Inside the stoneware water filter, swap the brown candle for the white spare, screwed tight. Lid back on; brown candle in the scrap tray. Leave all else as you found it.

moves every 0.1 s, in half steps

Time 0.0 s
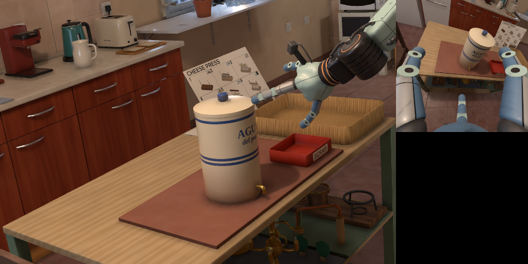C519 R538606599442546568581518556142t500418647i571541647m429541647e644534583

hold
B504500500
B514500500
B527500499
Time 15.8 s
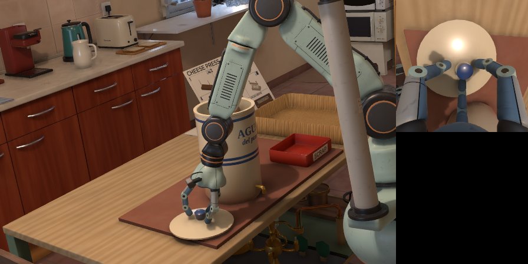C519 R480693636473596499462490592047t500468647i531517647m477514645e539557632

R511462500i497499500m491505503
R513446499m497502501
R513442499499502498500t500502500i497499500m502498500
R509432501499504498500t500504499i495497498m507496498
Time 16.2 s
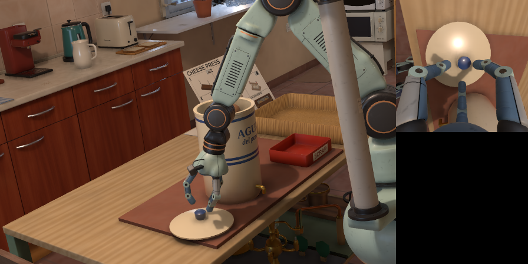C519 R483683636473596499462490592050t500468647i528516647m470517647e547550631

R505422502497508497500t500503500i497498500m503498500
R503402501494516496500t500505500i496497500m505497500
R499388503492522495500
R498380505490530491500t500505500i496498500m505497500
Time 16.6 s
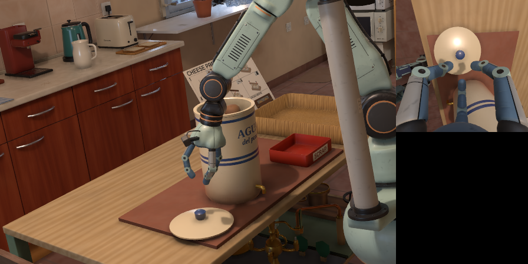C519 R483662637475597498472495596039t500473647i524513647m476514647e561542628

R497378508489536489500t500505500i496498500m505497500
R495378510489540489500t500506498i492496497m508496497
R499378515489542489500t500502500i498499500m502499500
R510390532491548486500t500505498i493496497m507496497
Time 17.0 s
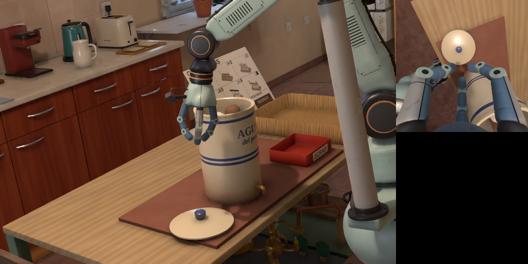C519 R483635639482598497501503600025t500479646i518510645m482510645e572537625

R523406553492554486500t500499501i502501501m498501501
R532432573493558488500
R541454585496562489500
R551474594498562490500
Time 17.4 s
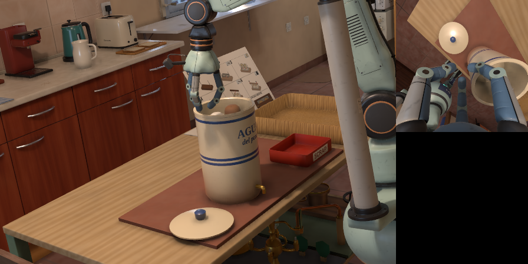C519 R490619654490599497544507590027t500478646i519511646m481511646e576536626

R556490603498560490500
R558502606498558490500
R558510606501556491500
R551512594502550493500
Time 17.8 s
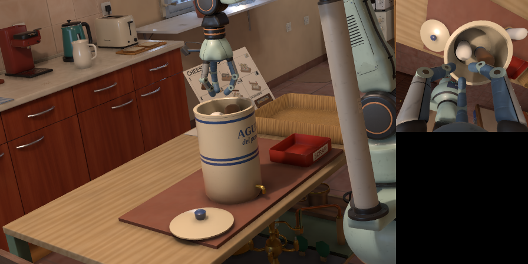C519 R502618676496600499579504562028t500478646i519511646m481511646e576537630

R542510576502542493500
R532508556502530493500
R521506537500518496500
R510502520501510497500
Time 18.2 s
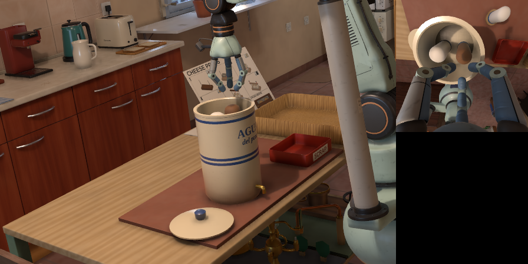C519 R510620689500600499591500541028t500478646i519511646m481511646e574538634

R503502507502504499500
hold
R499500498
hold
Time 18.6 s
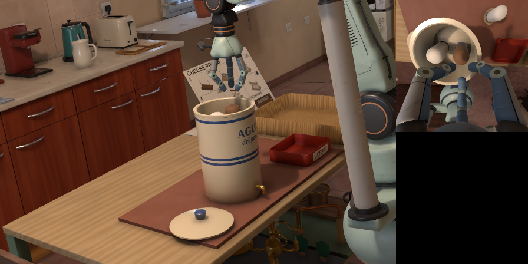C519 R510620690500600500592500540028t500478646i519511646m481511646e574538634

hold
hold
R500520500
R498538501500502500500
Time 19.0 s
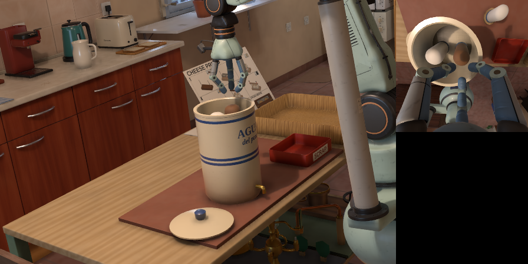C519 R510623690500600500592500540028t500478646i519511646m481511646e574539635

R496548501500504500500
R496548500
R497542499500502500500
R500534500
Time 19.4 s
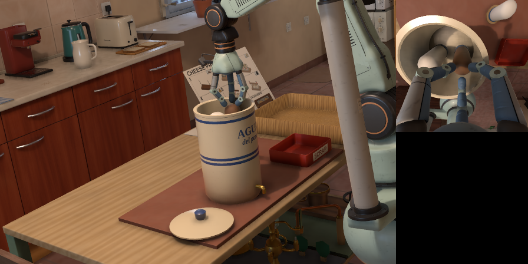C519 R509632690500600500593500538028t500478646i519511646m481511646e571540637

R500526500
R500520500
R500522500m501499500
R500528500500498500500t500502499i497498499m503498499
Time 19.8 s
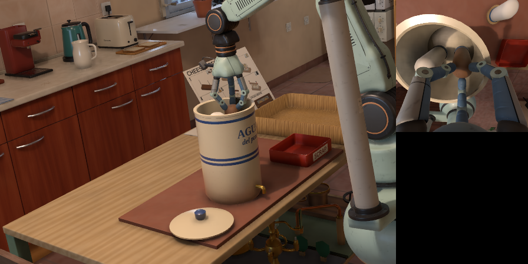C519 R509634690500600501593500538030t500478646i520512646m480512646e571540637

R500528500500484500500t500505499i493496498m507496498
R500528500497468499500t500505499
R500528500497460499500
R500528500499458498500
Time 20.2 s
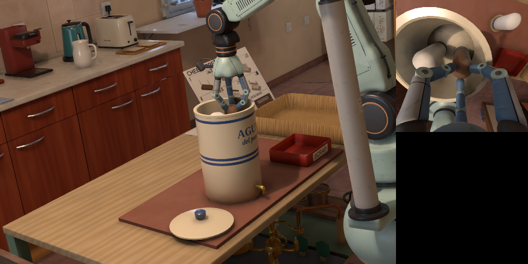C519 R509634690499600500584501554030t500478646i518515645m477509645e571540637

R500528500499458498500
R500528500499458498500
R500526500499458498500
R502526499499458498500
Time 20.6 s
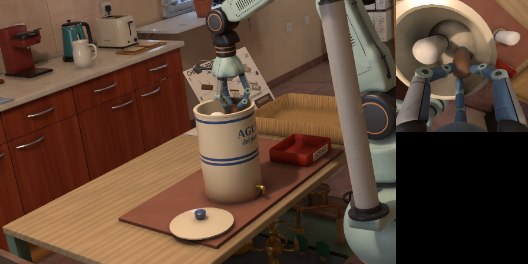C519 R509634690499600500562500579031t500478646i517517646m476507645e571540637

R502528499499458498500
R500528500499458498500
R500526500499458498500
R500528500499458498500
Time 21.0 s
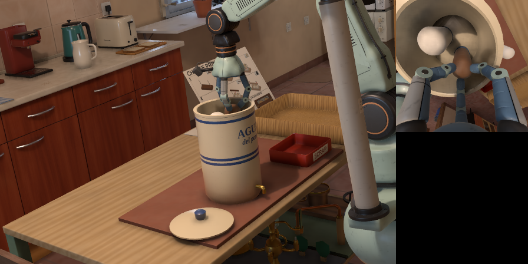C519 R509634690499600501535500594031t500479645i519515646m478509646e571540637

R501528502499458498500
R501526502499462498500
R499528503499476498500
hold
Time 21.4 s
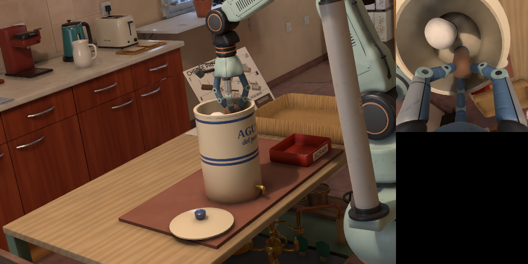C519 R509634690500600501514499599031t500479645i519515646m478509646e571540637

hold
R499524503497470499500
R501520502497440499500
R501516502498422501500
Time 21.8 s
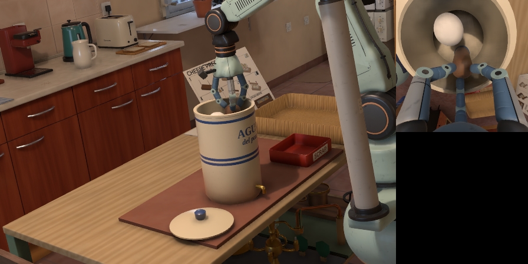C519 R509634690501600501486499599030t500479646i518516646m478508647e570540637

R501512502498410501500
R501508502498400501500
R499504503496392501500
R498504501496388501500m508499497
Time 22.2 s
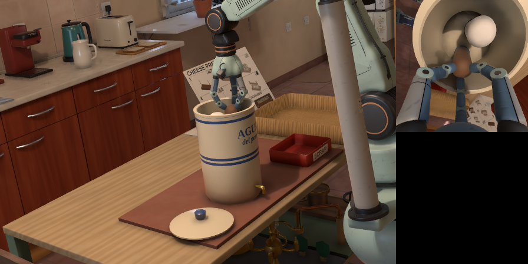C519 R509634690500600501429500571030t500479646i519514647m479509647e571540637

R500504500498388501500i494494497
R500504500500388500500t500505498i494495497
R500504500500388500500
R500504500499390498500i493495497m507498497
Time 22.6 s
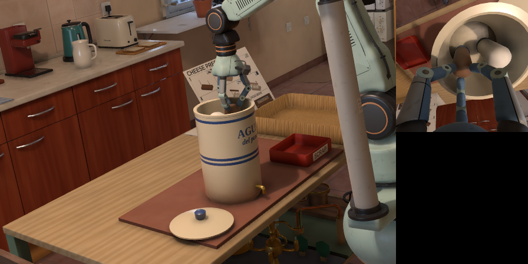C519 R509634690500600500401500485030t500479646i519514646m479509646e571540637

R499504498499388498500
R499504498500388500500i493495497m506497497
R499504498500388500500
R500504500500388500500m507497498
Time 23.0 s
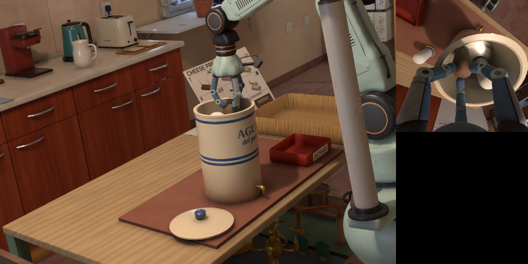C519 R509634690500600500436500423030t500479646i519514646m478508646e571540637

R500504500500390500500
R499504498500388500500
R499504498502390499500
R500504500502390499500
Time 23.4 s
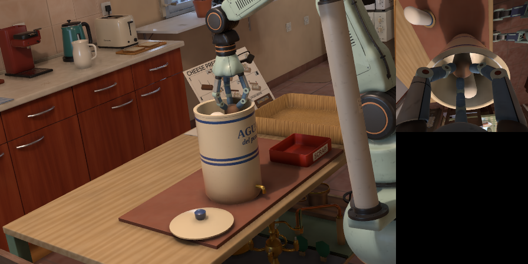C519 R509634690500600500513500401030t500479646i519514646m478508646e571540637

R500502500500398500500t500504498i495497498m505498498
R500492500499434498500t500501500i498499500m502499500
R500480500500484500500t500499500i501500500m499501500
R500482500500544500500t500496501i503502500m497502500
